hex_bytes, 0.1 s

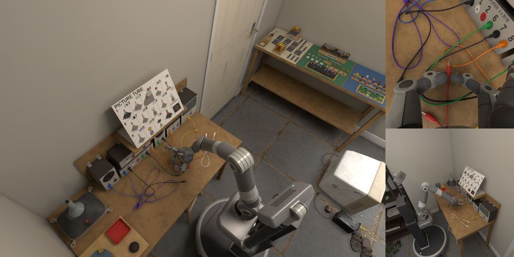R -30 1407 718, -63 76 -16, -37 -11 92, 4, tips 0 -16 159, 30 126 156, 0 11 161, -30 125 157. Camera 1460, 6 81 59, 100 -7 0

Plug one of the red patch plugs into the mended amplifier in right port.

8C582B88172D7D9902FFF800800800800800800800800800800800800
